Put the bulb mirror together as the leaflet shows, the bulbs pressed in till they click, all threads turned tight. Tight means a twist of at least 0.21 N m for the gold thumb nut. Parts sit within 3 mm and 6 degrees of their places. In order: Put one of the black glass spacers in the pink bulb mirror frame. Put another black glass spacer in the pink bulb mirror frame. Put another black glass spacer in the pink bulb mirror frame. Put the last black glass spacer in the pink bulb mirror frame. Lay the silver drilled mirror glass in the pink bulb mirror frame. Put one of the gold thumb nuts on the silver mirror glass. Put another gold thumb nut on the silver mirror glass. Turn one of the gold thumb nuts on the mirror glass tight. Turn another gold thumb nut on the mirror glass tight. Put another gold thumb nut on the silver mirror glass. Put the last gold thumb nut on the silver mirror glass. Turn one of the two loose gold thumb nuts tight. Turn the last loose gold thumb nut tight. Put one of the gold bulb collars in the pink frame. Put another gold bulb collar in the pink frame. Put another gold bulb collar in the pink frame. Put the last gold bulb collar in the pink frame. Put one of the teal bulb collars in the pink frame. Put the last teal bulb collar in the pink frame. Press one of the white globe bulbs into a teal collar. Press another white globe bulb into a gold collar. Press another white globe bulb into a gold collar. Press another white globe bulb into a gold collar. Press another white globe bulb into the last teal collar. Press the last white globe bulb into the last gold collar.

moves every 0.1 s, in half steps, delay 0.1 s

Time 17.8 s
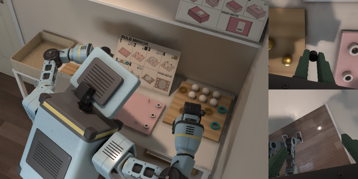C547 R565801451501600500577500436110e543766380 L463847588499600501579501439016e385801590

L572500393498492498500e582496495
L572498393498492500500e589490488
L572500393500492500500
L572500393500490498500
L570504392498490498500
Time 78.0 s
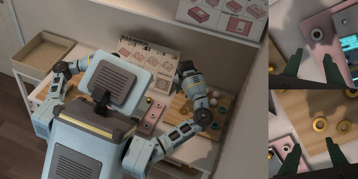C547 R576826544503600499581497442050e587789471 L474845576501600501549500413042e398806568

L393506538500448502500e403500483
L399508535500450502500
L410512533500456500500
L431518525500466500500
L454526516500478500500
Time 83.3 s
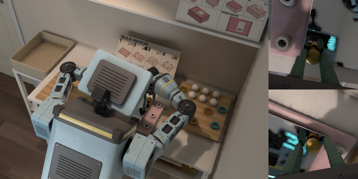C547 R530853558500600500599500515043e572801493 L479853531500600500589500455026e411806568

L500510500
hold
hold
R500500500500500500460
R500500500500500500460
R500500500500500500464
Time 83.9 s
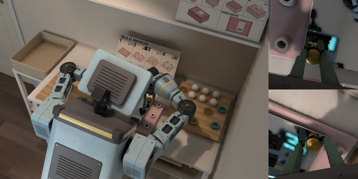C547 R530853557500600500599500515036e572801493 L479854531500600500589501455026e411807568

hold
R500500500500526500500 L500502498500522500500
R500500500500570500500 L500502498500560500500
R500500500502600500500 L500502498500586500500e500498500
R500500500502612500500 L500502498500594500500
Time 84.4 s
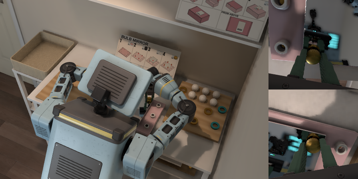C547 R530853557500600500600500491027e572801493 L479854531500600500578500438026e411807568

R500500500502612500500e502492498 L500502498500594502500
R500500500502614500500 L500502498500596502500
R502500500502614500500 L500502498500596502500
R502500500502612500500 L500502500500594500500
R502500500502612500500 L500502500500594500500e498498500
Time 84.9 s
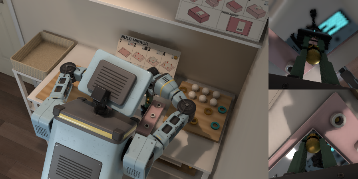C547 R530853558500600500542500409027e572800493 L479854531500600500502500400026e411808568

R502500500502612500500 L500502500502594502500
R502498500502614500500e502492498 L500502500502596502500
R502498498502614500500 L500502500500594500500
R502498498502614500500 L500502500500594500500
R502498498502612498500 L500502500502594500500
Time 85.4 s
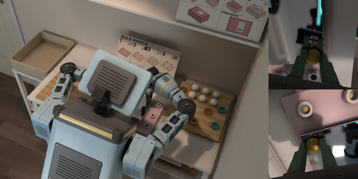C547 R530853558500600500441499419027e572799493 L479854531500600499424499435026e411808568

R502498498502612498500e498488500 L500502500502594500500
R502498498502614498500 L500502500502594500500
R502498498500612500500 L500502500502594500500
R502498498500612500500 L500502500500594502500
R500498498500612498500 L500502500500594502500e500498502
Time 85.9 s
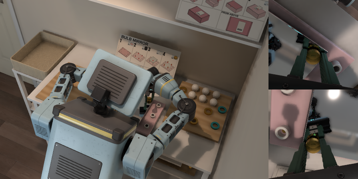C547 R530853558499600500401499512027e572798493 L478854531500600500401500517026e411809567

R500498498500614500500e498486500 L500502500500594500500
R500498498502614500500 L502502500502594500500
R500498498500612498500 L502502500502594500500
R500498498500612500500 L502502500500594500500
R500498498502614500500 L502502500500594500500
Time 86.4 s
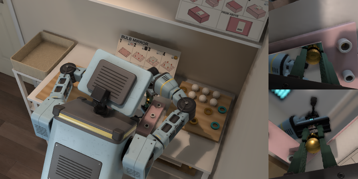C547 R530853558500600500462500592027e571796493 L478854531500600500451500587026e411809567

R500498498500614500500 L502502500502594500500
R500498498500614500500e498490500 L502502500502594500500
R500498498502586500500 L502502500500572500500
R500498500502542500500 L502502500500536500500
hold
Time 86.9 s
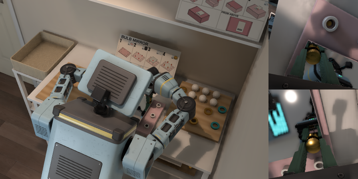C547 R530853558500600500556500583027e571794493 L478854531500600499530501595026e411810567

hold
R500498500500500500500 L500500500500500500500
hold
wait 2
R500498500500500500511 L500500500500500500511
hold
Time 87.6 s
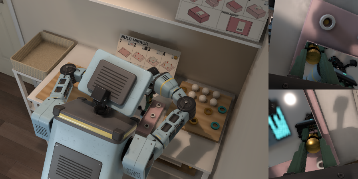C547 R530853558500600500560500580029e571794493 L478854531500600500535500594026e411810567

hold
hold
R500502500500498500500 L500500500500496500500
R500502500500466500500 L500500500500462500500
R500500500500424500500 L500500500500420500500
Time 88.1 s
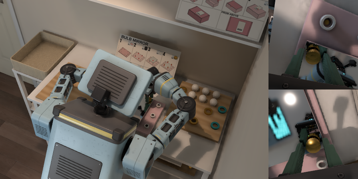C547 R530853558500600500557500582038e571794493 L478854531500600500530500595037e411810567

R500500500498400500500 L500500500500396500500
R500500500498390500500 L502500500500386500500e504496499
R500500500500388500500 L502500500500384500500
R500500498500388500500 L500500500500382500500
R500500500498388500500 L498500500500382498500e496496501
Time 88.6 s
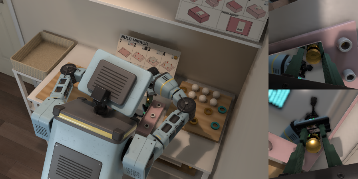C547 R530853558500600500465500594038e571796493 L479854531499600500436500577037e411810567

R500500500498386500500 L500500500500382498500
R500500500500388500500 L500500500500382500500
R500500500500386500500e500498500 L500500498500382500500
R500500500498386500500 L500500500500382500500
R500500500498386500500 L500500500500382498500e498494500
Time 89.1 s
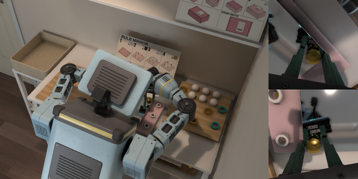C547 R530853558500600500401500515038e572798493 L479854531500600500403500477037e411810567

R500500500498388500500 L500500500498382498500
R500500500500388500500 L500500500498382500500
R500500500500388500500 L500500500498382500500
R500500500498386500500 L500500500500382500500e502494500
R500500500498388500500 L500500500500382500500
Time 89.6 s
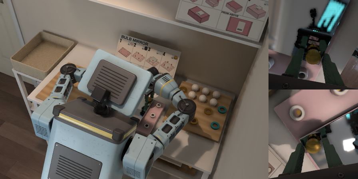C547 R530853558500600500438500421038e572799493 L479854531500600500478500403037e411810567

R498500500498388500500 L500500500500382498500
R500500500498386500500 L500500500500382498500e498496500
R500500500498386500500 L500500500500382500500
R500500500498388500500 L500498500500382500500
R500500500498388500500e500498500 L500498500500382498500e498496500
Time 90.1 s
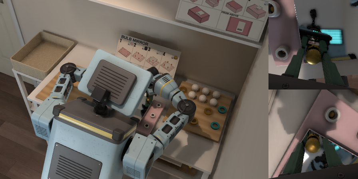C547 R530852558500600500539500408038e572800493 L478854531499600500577501437037e411808567

R500500500498388502500 L500500500500382498500
R500500500500388502500 L500500500498382498500
R500502500500388500500 L500500500498384498500e496496501
R500500500500388500500 L500500500500384500500
R500498500498416500500 L500500500500412500500
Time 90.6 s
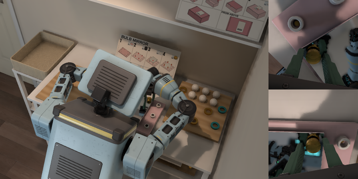C547 R530853558500600500599500488038e572801493 L478854531500600500592500540037e411808568

R500500500500462500500 L500500500500460500500
hold
L500500500500500500500
R500500500500500500462 L500500500500500500462
hold
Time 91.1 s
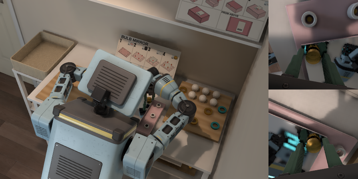C547 R530853558500600500599500516037e572802493 L478854531500600500576500565037e411808568

L500500500
hold
hold
R500500500500530500500 L500500500500532500500
R500500500500576500500e498490500 L500500500500580500500
R500500500500604500500 L500500500500608500500
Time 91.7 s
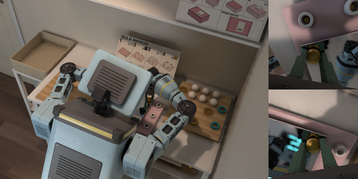C547 R530853558500600500600500500027e572802493 L478854531500600500586500551026e411808568

R500500500500612500500 L500500500500616500500
R500500500500612500500 L500500500500618502500
R500500500502612500500 L500500500502618502500
R500500500502614500500 L500500500502618500500e498496502
R500500500502614500500e500490500 L500500500500618502500
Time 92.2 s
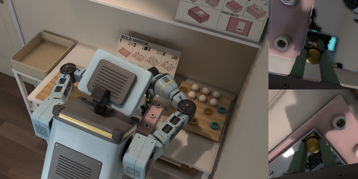C547 R530853558500600500550500413027e572801493 L479854531500600500584500447026e411809567

R500500500502612500500 L500500500500618502500
R500500500502612500500 L500500500502618500500
R500500500502612500500 L500500500502618500500
R500500500502614500500 L500500500502618502500
R500500500502614500500 L500500500502618502500
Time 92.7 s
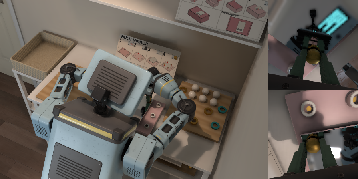C547 R530853558500600499448499414027e571799493 L479854531500600499490499401026e411809567

R500500498502612498500 L500500500502618500500e500496500
R500500498502612498500e502492498 L500500500502618500500
R500500498502612498500 L500500500502618500500
R500500498502614498500 L500500500502618500500
R500500498500614498500e498492500 L500500500502618500500
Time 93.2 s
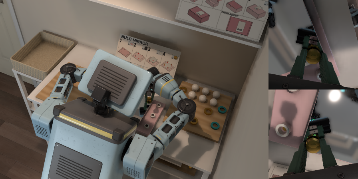C547 R530853558499600500400499503027e572799493 L479854531500600499407499464026e411809568

R500500498500612498500 L500500500502618500500
R500500498500612498500 L500498500502618500500
R500500498500614500500 L500498500500618500500e500496500
R500500498500612500500e498488500 L500498500500618500500
R500500498500612498500 L500498500502618500500
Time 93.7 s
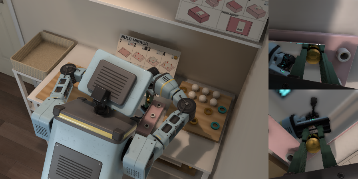C547 R530853558499600500454500589027e572797493 L478854531500600499426500567026e411810567

R500500498502614498500 L500498500502620500500
R500500498502614500500 L500498500502618502500
R500500498502612500500 L500498500502618502500
R500500500502584500500 L500498500502588500500
R500500500500538500500 L500498500500540500500
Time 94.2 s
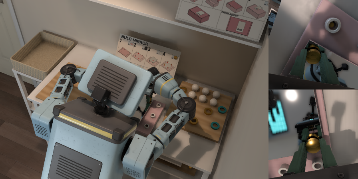C547 R530853558500600500552500585027e571795493 L478854531500600500525500597026e411811567

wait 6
L500496500
hold
hold
R500500500500500500511 L500496500500500500511
hold
hold
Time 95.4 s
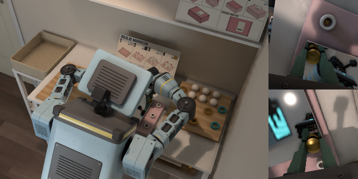C547 R530853558500600500560500580032e571795493 L479854531500600500534500594031e411811567

hold
R500500500500490500500 L500502500500488500500
R500500500500448500500 L500502500500446500500e502492500
R500500500500408500500 L500500498500404500500
R500500500500392500500e500498500 L500498500500386500500
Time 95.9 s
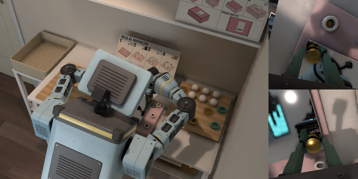C547 R530853558500600500545500589038e571796493 L479854531500600500517500599037e411810567

R500500500498388500500 L500500500500384500500
R500500500498388500500 L500502500500384500500
R500502500500388500500 L500502500500382498500e498496500
R500500500500388500500 L500500500500382498500
R500500500498388500500 L498498500500382500500
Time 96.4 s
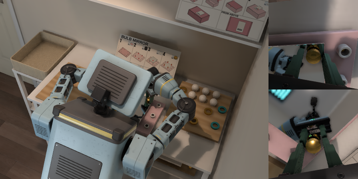C547 R530853558500600500446500584038e571797493 L479854531500600500421500561037e411810567

R500500500498388500500 L500500500498382500500
R500500500500386500500 L500500500500382500500e502496500
R500500500500388500500 L500500500500384500500
R500500500498388500500 L500500500500384498500
R500500500498388500500 L500500500500382498500e500496500
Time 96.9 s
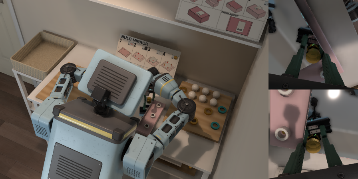C547 R530853558500600500400500495038e572799493 L479854531500600500410500456037e411809567

R500500500500388500500 L500500500500382500500
R500500500500386500500e502496498 L500500500498382500500
R500500500498388500500 L500500500498382498500
R498500500498388500500 L500500500500382498500e498494500
R500500500498386500500 L500500500500382500500
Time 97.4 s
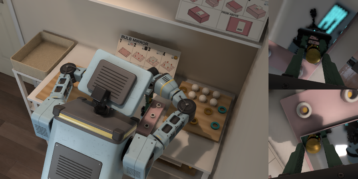C547 R530853558500600500456500410038e572799493 L479854531500600500499500400037e411809567

R500498500498388500500 L500500500500384500500
R500500500498388500500 L500500500500384498500
R500502500498386500500 L500500500500382498500e500494500
R500500500498386500500 L500500500498382500500
R500500500498388500500 L502500500498382500500
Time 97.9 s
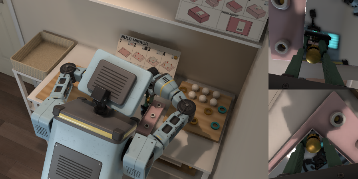C547 R530853558500600500557500418038e572801493 L478854531500600500589500454037e411808567

R500500500500388500500 L500500500500382498500e498494500
R500500500500388502500 L500500500500382498500
R500500500498398500500e500498500 L500498500500394500500
R500500500498438500500 L500500500500436500500
L500500500500478500500
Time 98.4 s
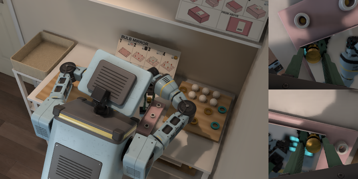C547 R530853558500600500600500506038e572801493 L479854531500600500583500556037e411807568

R500500500500498500500
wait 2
R500500500
L500502500
hold
L498502500
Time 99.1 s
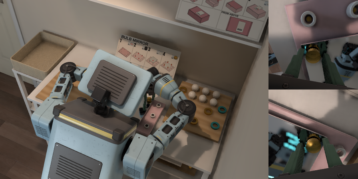C547 R530853558500600500599500515038e572801493 L479854531500600500577500563037e411807568

hold
hold
R500500500500500500462 L500500500500500500462
hold
hold
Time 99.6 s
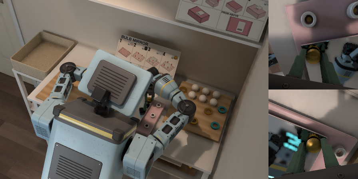C547 R530853558500600500599500515027e572801493 L478854531500600500577500563027e411807568

hold
hold
R500500500500528500500 L500500500500530500500
R500500500502574500500 L500500500500578500500
R500500500502604500500 L500500500500608500500e502498498
R500500500502612500500 L500500500500616502500
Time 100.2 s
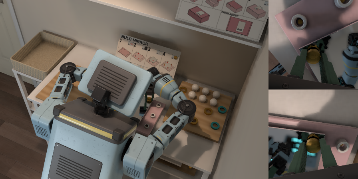C547 R530853558500600500598500479027e572801493 L478854531500600500595500530026e411808568

R500500500502612500500 L500500500500616502500
R500500500500614500500 L500500500500618502500
R500500500500612500500e500494500 L500500500502618502500
R500500500502612500500 L500500500502618502500e500498502
R500500500502612500500 L500500500502618502500
